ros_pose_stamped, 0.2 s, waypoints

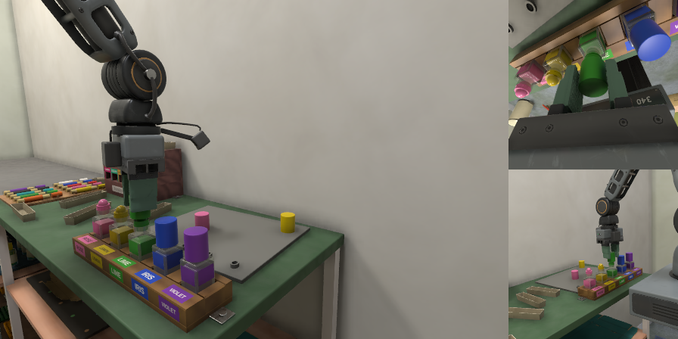R 377 1 123, -3 1 -100, -27 -96 0, 31. Base. Camera 143 -418 250, 77 61 -18, 62 -78 -1
pose: {position: {x: 0.3770, y: 0.0013, z: 0.1229}, orientation: {x: -0.991, y: 0.136, z: 0.016, w: 0.002}}
gripper: {position: 0.0306}
base: {forward: 0.0000, left: 0.0000, turn_left: 0.000}

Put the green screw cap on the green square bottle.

pose: {position: {x: 0.3779, y: 0.0006, z: 0.1179}, orientation: {x: -0.990, y: 0.136, z: 0.027, w: 0.004}}
gripper: {position: 0.0257}
